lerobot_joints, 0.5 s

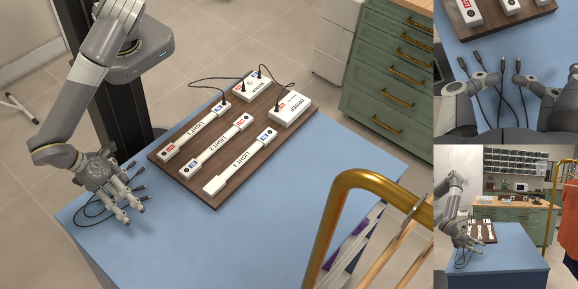R joints 20 51 -47 107 39 95 -109, 443 -307 903, 33 49 -81, 90 -43 11, 21, tips 0 -23 158, 30 124 157, 0 21 160, -30 123 159. Torso joints 768. Base. Camera 1172 -620 1988, -46 43 -77, 72 70 -3
{"j1.pos": 20.3, "j2.pos": 50.6, "j3.pos": -47.1, "j4.pos": 106.7, "j5.pos": 39.5, "j6.pos": 95.3, "j7.pos": -108.6, "grip.pos": 14, "thumb_x.pos": 0.0, "thumb_y.pos": -23.1, "thumb_z.pos": 158.3, "index_x.pos": 30.3, "index_y.pos": 124.1, "index_z.pos": 157.1, "middle_x.pos": 0.0, "middle_y.pos": 21.2, "middle_z.pos": 160.2, "ring_x.pos": -30.3, "ring_y.pos": 122.7, "ring_z.pos": 158.8, "t1.pos": 767.9, "forward.pos": 0.0, "left.pos": 0.0, "turn_left.pos": 0.0}

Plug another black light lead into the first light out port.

{"j1.pos": 22.0, "j2.pos": 54.6, "j3.pos": -43.6, "j4.pos": 106.0, "j5.pos": 42.0, "j6.pos": 97.0, "j7.pos": -111.6, "grip.pos": 14, "thumb_x.pos": 0.0, "thumb_y.pos": -23.9, "thumb_z.pos": 158.3, "index_x.pos": 30.3, "index_y.pos": 124.3, "index_z.pos": 156.9, "middle_x.pos": 0.0, "middle_y.pos": 21.2, "middle_z.pos": 160.2, "ring_x.pos": -30.3, "ring_y.pos": 125.0, "ring_z.pos": 157.2, "t1.pos": 768.4, "forward.pos": 0.1, "left.pos": 0.0, "turn_left.pos": 0.0}
